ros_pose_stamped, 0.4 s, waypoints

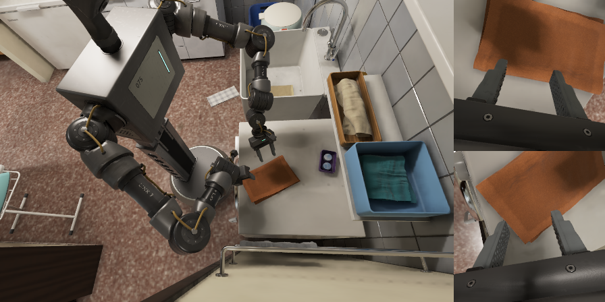R 471 -151 107, 39 15 -91, 84 33 42, 54. L 538 -18 103, 38 -43 -82, -75 -66 0, 56. Base. Camera 564 -398 1042, -22 35 -91, 95 27 -12
right_pose: {position: {x: 0.4709, y: -0.1515, z: 0.1066}, orientation: {x: 0.549, y: 0.807, z: 0.177, w: 0.123}}
right_gripper: {position: 0.0543}
left_pose: {position: {x: 0.5379, y: -0.0176, z: 0.1025}, orientation: {x: 0.870, y: -0.393, z: 0.272, w: 0.124}}
left_gripper: {position: 0.0555}
base: {forward: 0.0000, left: 0.0000, turn_left: 0.000}

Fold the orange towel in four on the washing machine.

right_pose: {position: {x: 0.5110, y: -0.1448, z: 0.0960}, orientation: {x: 0.517, y: 0.841, z: 0.131, w: 0.086}}
right_gripper: {position: 0.0588}
left_pose: {position: {x: 0.5405, y: -0.0277, z: 0.0948}, orientation: {x: 0.869, y: -0.394, z: 0.272, w: 0.125}}
